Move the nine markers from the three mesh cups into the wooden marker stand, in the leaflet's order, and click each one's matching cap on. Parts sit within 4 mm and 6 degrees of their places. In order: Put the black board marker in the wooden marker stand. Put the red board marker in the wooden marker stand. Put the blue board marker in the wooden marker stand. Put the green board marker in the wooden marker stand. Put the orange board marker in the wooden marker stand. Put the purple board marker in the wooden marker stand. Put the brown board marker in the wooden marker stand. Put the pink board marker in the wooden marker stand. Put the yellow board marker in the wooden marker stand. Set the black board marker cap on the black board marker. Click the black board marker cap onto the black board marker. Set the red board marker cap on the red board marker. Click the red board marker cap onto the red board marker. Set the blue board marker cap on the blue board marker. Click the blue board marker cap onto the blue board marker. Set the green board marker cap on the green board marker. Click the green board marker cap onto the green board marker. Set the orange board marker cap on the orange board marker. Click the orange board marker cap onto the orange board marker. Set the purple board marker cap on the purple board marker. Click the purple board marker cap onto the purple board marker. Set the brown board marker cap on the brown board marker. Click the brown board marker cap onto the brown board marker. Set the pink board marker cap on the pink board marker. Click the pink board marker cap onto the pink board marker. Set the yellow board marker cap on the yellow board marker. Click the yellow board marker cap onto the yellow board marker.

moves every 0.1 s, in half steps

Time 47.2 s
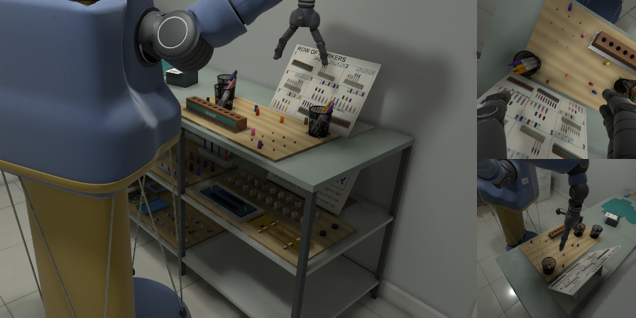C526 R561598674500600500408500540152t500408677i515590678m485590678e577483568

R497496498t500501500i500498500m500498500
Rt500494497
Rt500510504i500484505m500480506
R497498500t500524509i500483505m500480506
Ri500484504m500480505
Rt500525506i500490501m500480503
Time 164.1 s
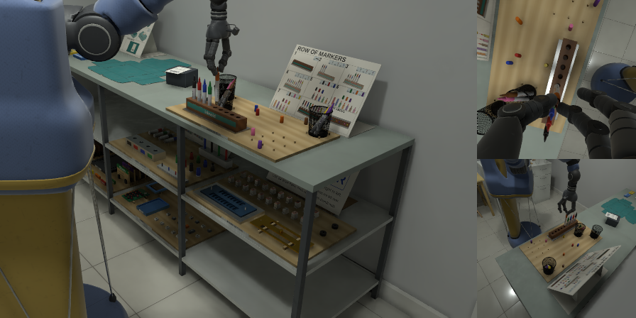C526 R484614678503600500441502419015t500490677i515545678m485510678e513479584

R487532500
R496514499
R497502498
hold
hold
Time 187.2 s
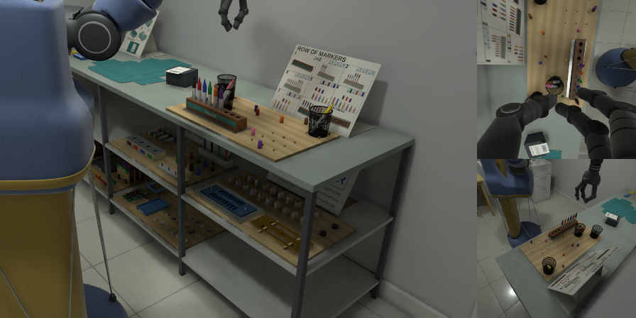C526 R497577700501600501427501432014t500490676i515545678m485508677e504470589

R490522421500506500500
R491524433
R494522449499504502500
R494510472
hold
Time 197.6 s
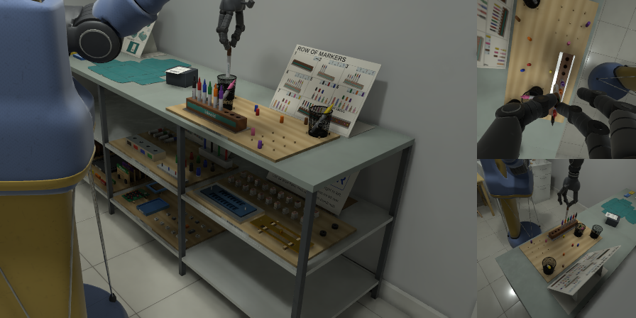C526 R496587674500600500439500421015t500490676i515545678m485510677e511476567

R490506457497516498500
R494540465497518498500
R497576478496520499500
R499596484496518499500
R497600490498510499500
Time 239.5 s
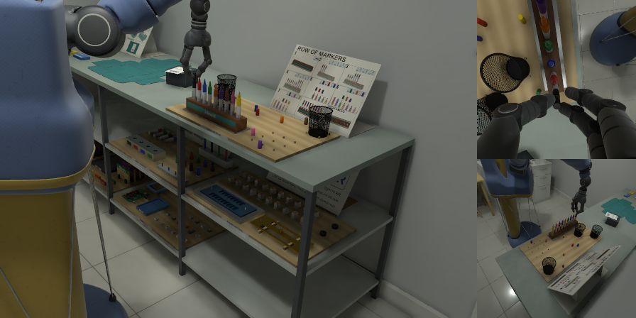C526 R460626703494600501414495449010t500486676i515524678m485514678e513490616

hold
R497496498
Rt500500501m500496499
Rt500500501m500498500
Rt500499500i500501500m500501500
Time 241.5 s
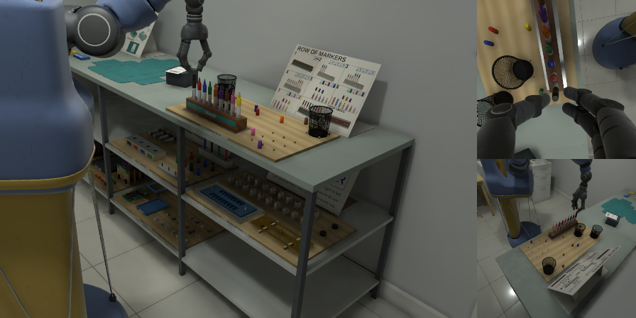C526 R459620703500600500414500450021t500478676i515521678m485521678e507483617

Rt500504501m500494500
Ri500494500
Rt500506500i500494500m500494500
Rt500506500i500494500m500494500
Rt500506500i500494500m500494500
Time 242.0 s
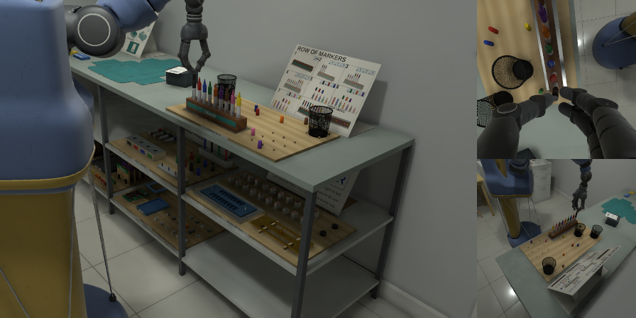C526 R459620703500600500414500449006t500485677i515513678m485513679e507482617

Rt500506500i500494500m500494500
Rt500502499i500499499m500498499
Rt500508497i500494498m500494498
R498502496t500516492i500488494m500487494
R498508496t500523488i500481492m500482492
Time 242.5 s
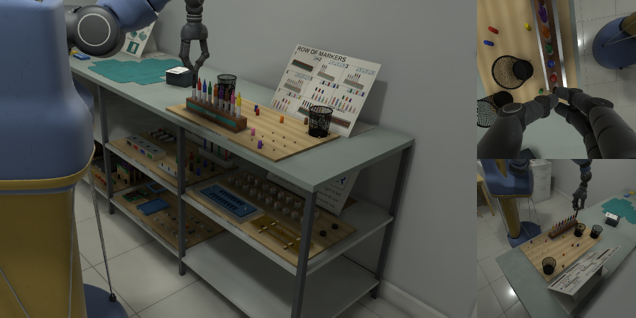C526 R459620703500600500414500450000t500494675i515506677m485506677e507483617

R498512499t500519490i500484493
R498514499t500512494i500490496m500490496
R497516498t500506497i500495498m500495498
R498518496t500507497i500494498m500494498
R500520497t500516491i500487493m500487494
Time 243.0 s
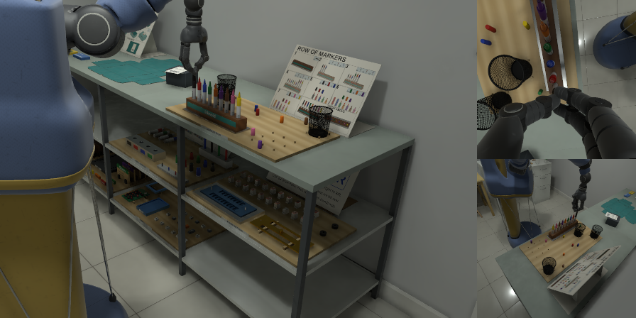C526 R459623703500600501414501449000t500495674i515505677m485504676e508484619

R500520497t500520489i500483491m500484492
hold
Ri500484492
hold
Rm500484493
R499516494t500518490i500485492m500485493
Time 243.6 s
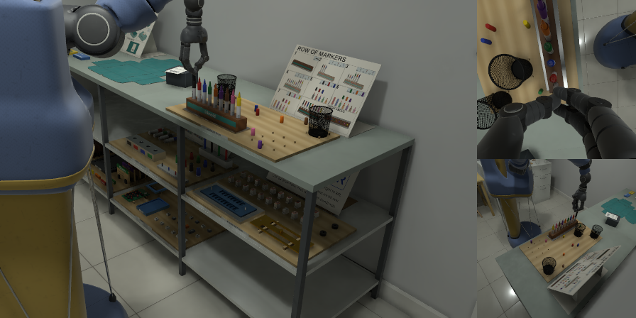C526 R459623703500600501414501449000t500496673i515504676m485504676e508484619

R499500494t500509495i500493496m500493497
R502480494t500492501i500508500m500508501
R516466492500504500500t500481503i500516502m500516502
R535458491500506500500t500480503i500517502m500517502
R564476486500508500500i500514502m500514502
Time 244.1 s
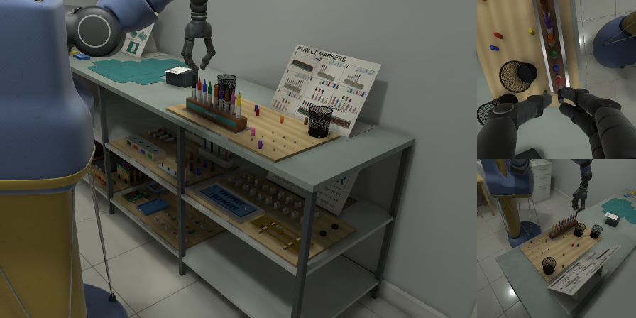C526 R465617702500600501412500452018t500478676i515519678m485519678e509483613

R588500485500512500500
R603520484498516499500e534532463
R605526485498518499500m500501500e530532468
R603530484500520497500e530534470
R603534484500522497500e531538473
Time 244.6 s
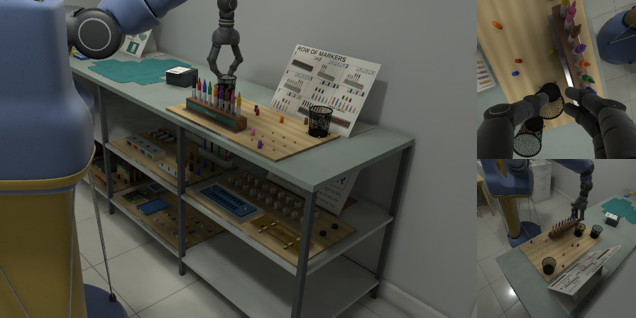C526 R490622699499600500407499465026t500475676i515524678m485523678e518491602

R603538484500522497500e529538479
R602542483500520497500e526540482
R598548485500520497500e525540487
R592556485500518497500e525544494
R578562487501514496500e524546501
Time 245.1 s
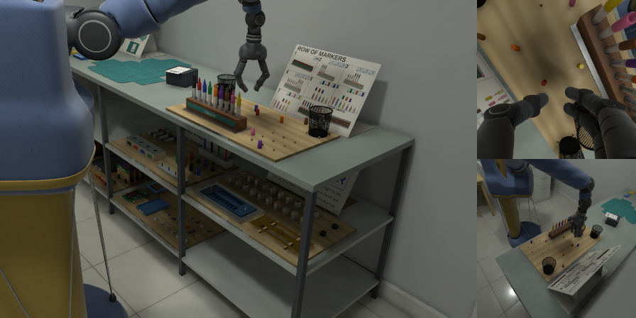C526 R519637696499600500401499484026t500475676i515524678m485523678e525501597

R559564490502512497500e522548507
R536554493501508498500
R515538497501506498500
R502518497
hold
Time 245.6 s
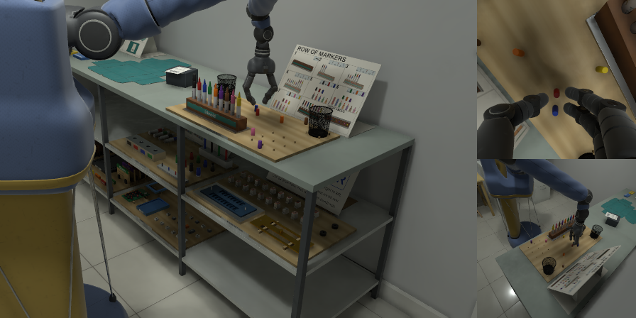C526 R526648695500600500401500489026t500475676i515524678m485523678e529509598

hold
hold
R500512497
R500528497
R498534496
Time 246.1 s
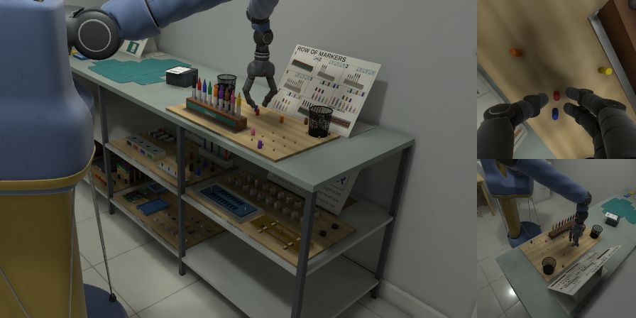C526 R526652695500600500401500489026t500475676i515524678m485523678e530511598

R498530496
R497524498
R498520499
R498510499
hold
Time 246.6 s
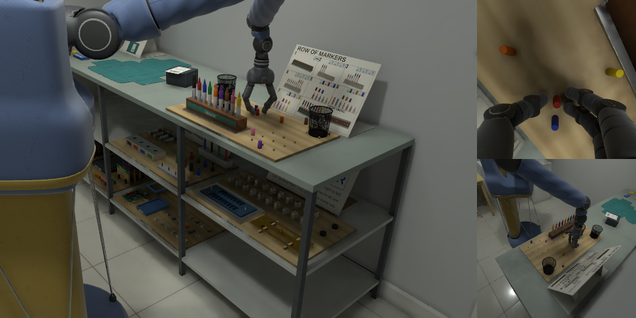C526 R526658695500600500401500489026t500475676i515524678m485523678e531516600

hold
Rt500503502m500497501
hold
Rt500504501m500496501
Rt500507499m500495499
Rt500508499m500494499
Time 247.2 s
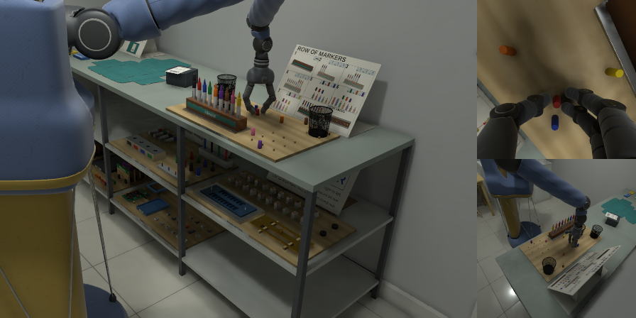C526 R526658695500600500401500489018t500481678i515524678m485519679e531515600

Rt500507499m500494499
Rm500495499
Rt500502499m500494499
Rt500502499
Rt500503498m500493498
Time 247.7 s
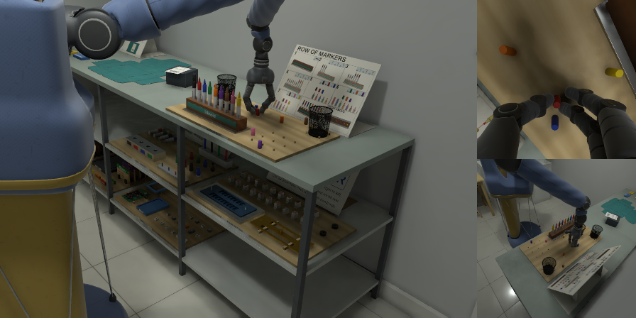C526 R526658695500600500401500489012t500485677i515524678m485514679e531515600

Rt500505498m500492497
Rt500506497
R498494499
R497480498498498499500t500507497
R494462498
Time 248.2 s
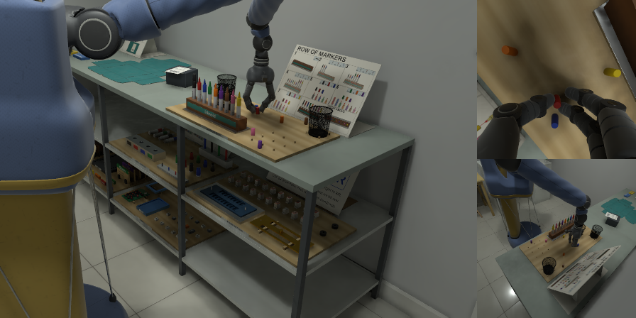C526 R526656695500600500401500488010t500486676i515524678m485514678e531514600

R484440498500494500500
R470428500500488500500
R449420501500482500500e478450498
R429422503500476500500e475450503
R418424505500472500500e475454503
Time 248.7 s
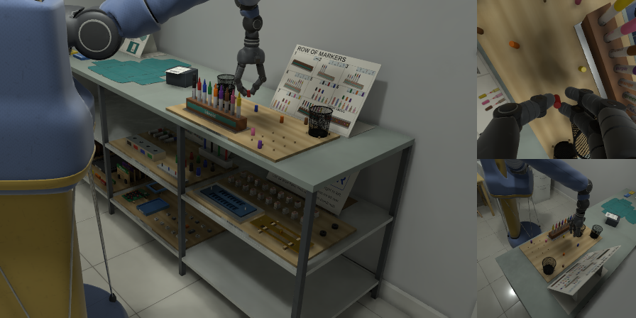C526 R513637696501600500404501473010t500486676i515524678m485514678e525502598

R414432504499472502500e477460507
R409436503499470502500e476460512
R406440503499470502500e475462516
R404444504499470502500e474464518
R401448504500470503500e472466519
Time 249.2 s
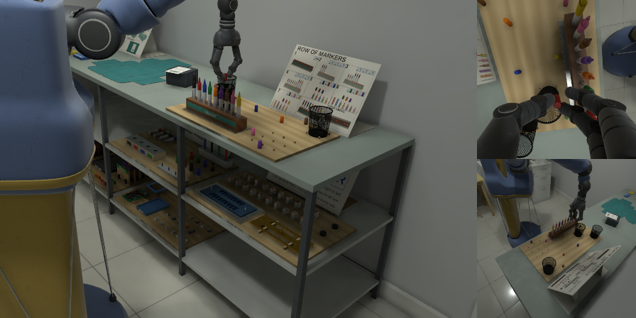C526 R489622696501600500415501448010t500486676i515524678m485514678e517489600

R401452504500472503500
R405458505500476503500
R414474504499482502500
R429490503499486502500
R456510501500492503500
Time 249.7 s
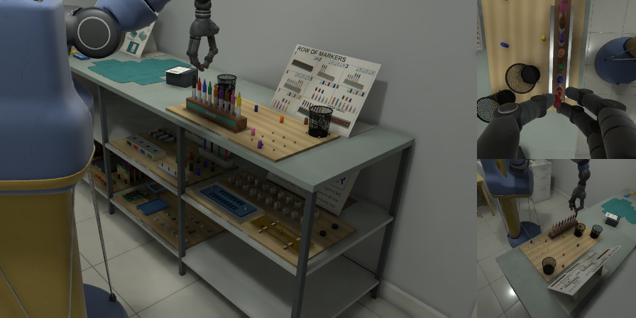C526 R467615697501600500425501433010t500486676i515524678m485514678e509481607

R480522500500496503500
R494516498
hold
hold
R497496498
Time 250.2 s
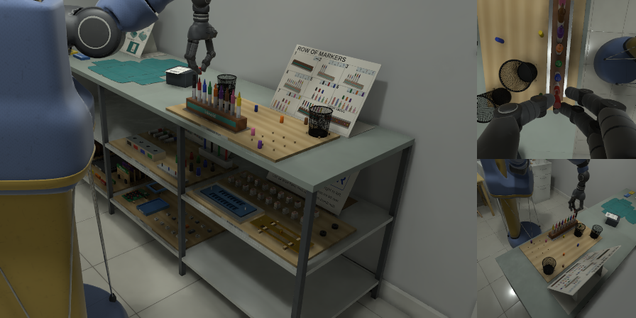C526 R466618697500600500426500433010t500486676i515524678m485514678e510482609

hold
R498500499500500503500
R500504497499500507500
R501504498500500510500
R501504498498500509500
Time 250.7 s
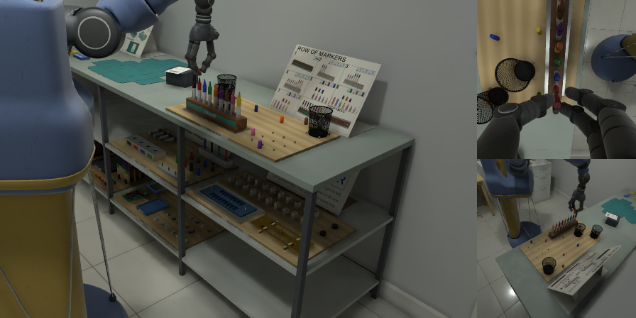C526 R466619698495600500426496433010t500486676i515524678m485514678e513485607

R500504497499500507500
R498508496501500506500
R500512497
R498516499
R497520500
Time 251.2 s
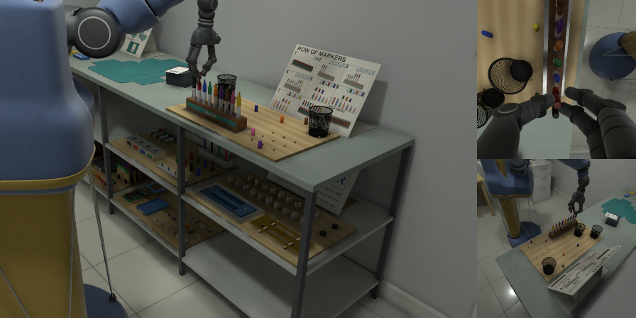C526 R466623697491600499426493433010t500486676i515524678m485514678e516489607

R497520498500500500500
R498512496
hold
hold
hold
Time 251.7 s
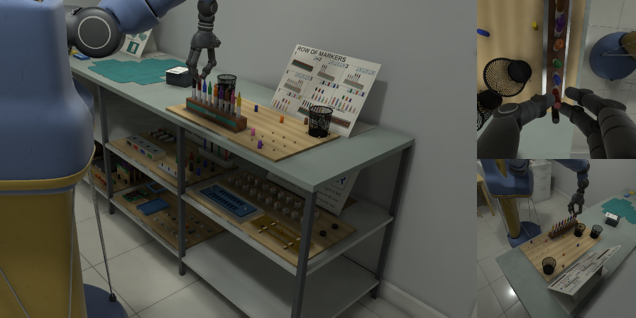C526 R466626697491600499426493433010t500486676i515524678m485514678e516491608

R498496499t500500501m500495499
Rt500500501m500498500
Rt500499500i500501500m500501500
Rt500499499i500503500m500502500
Rt500498499i500504500m500504499
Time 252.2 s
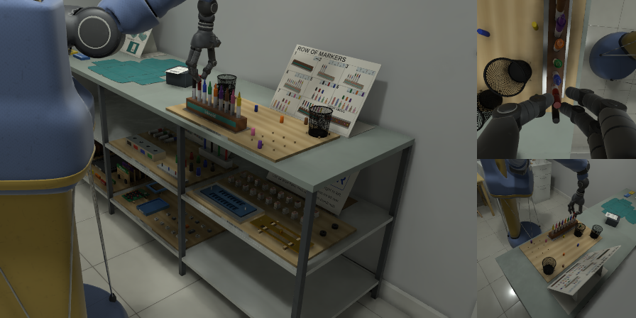C526 R466626697491600499426493433013t500484677i515525678m485515679e516491608

Rt500497499i500503500
Rt500497500i500499500m500503500
Rt500496500i500496500m500504500
R498494499t500496500i500494500
R498484499
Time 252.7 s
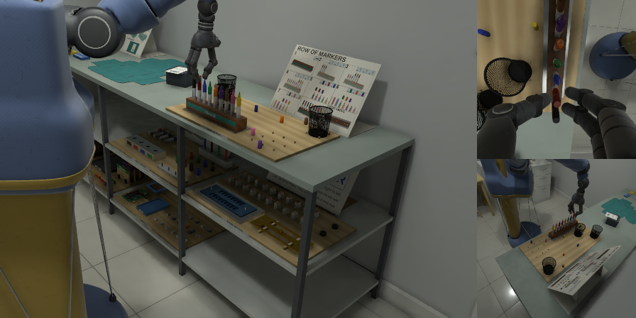C526 R466625697491600499426493433021t500479676i515523678m485521678e516491608

R497472498
R492468494500500490500
R489472491501500483500
R489482494501500486500
hold
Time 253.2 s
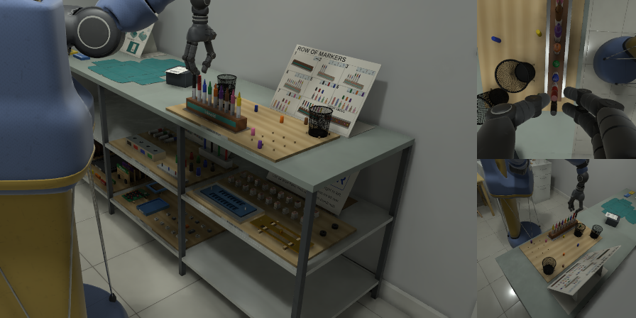C526 R465620697500600500426500433021t500478676i515521678m485521678e511484609

hold
hold
hold
hold
Rt500504501i500495500m500495500
